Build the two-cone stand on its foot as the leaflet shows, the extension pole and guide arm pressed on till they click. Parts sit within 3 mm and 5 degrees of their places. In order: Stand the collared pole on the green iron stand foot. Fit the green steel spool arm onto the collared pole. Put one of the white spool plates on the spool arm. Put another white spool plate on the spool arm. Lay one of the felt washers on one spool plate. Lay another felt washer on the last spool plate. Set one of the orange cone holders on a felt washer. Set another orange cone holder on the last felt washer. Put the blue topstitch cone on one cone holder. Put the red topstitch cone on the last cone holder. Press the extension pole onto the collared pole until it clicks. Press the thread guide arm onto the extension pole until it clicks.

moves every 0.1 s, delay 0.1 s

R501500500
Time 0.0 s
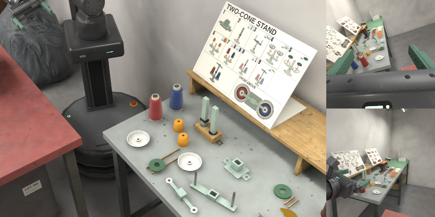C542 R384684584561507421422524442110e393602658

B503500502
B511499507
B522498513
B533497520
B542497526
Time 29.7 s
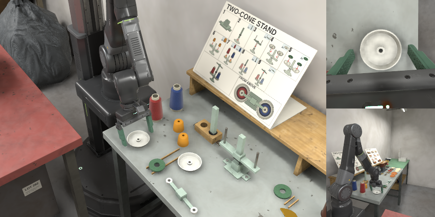C542 R477767510516596478419500441107e465628566

hold
hold
R500499501500500500460
R500500501500500500460
R500500501500500500460
hold
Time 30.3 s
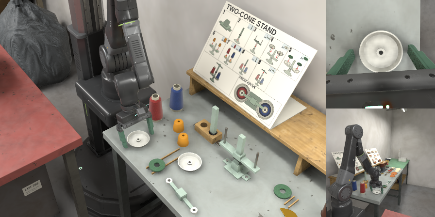C542 R477769510516596478419500441107e466629564

hold
R500499500500500500460
R500498500500500500490
R500490500500500500490
R500480500500500500490
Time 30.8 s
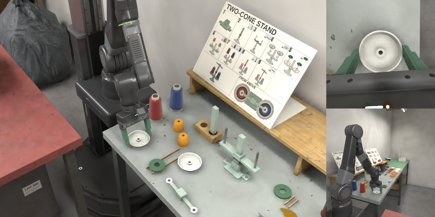C542 R477768510516596478419500441083e466629565

R503466499500499500500
R507455497500497500500
R512450495500496500500
R518451492500496500500
R524454488500495500500
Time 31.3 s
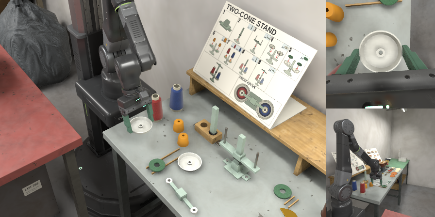C542 R480749509517596478422500438083e458624583

R529458486500495500500
R533462484500495499500
R537466482500494499500
R540471480500494500500
R543475479500494500500
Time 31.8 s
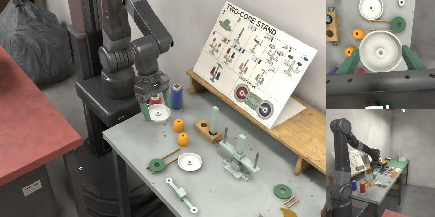C542 R496727501519596480428500431083e457624587

R544479478500494499500
R545482478500494499500
R546485478500494499500
R547488477500494500500
R547491477500494500500
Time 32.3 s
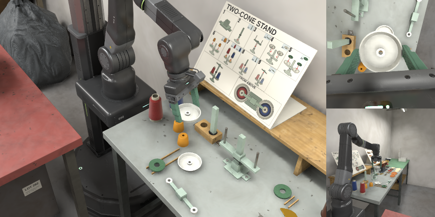C542 R523715487521596483437500422083e468626575

R548494477499494499500
R547497477499494499500
R547500477500494499500
R547503477500494499500
R547506477499495499500
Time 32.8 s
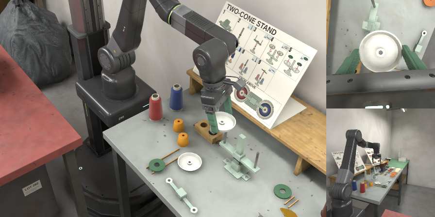C542 R549714474523596486446500416083e484635560

R546510478499495500500
R543515478499496500500
R537521482500497499500
R529523486500497499500
R516519492
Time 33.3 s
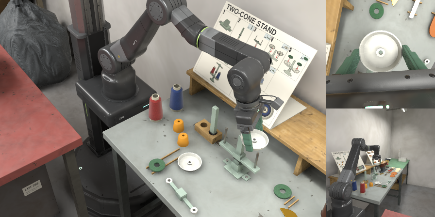C542 R572722463524596488453500412083e503650546

R506514497
R500506500
R499502501
hold
hold
hold
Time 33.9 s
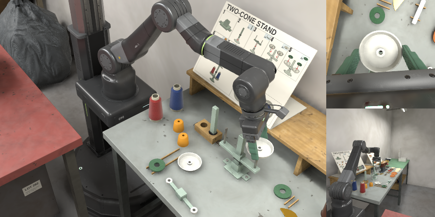C542 R575728461524596487454500411083e507654543

hold
hold
hold
R498499501
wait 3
R499503500
R499508500
R499511500
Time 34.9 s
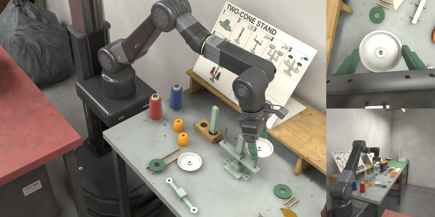C542 R574728461524596487454500411083e507654543

R499511501
R499516501
R499523501
R499530501
R499532501
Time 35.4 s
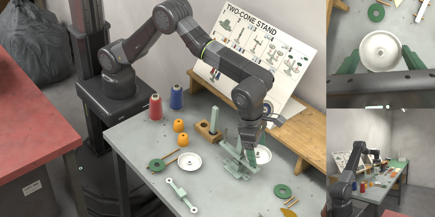C542 R574737461524596487454500411083e508656541

R499526501
R500516501
R499507501
hold
hold
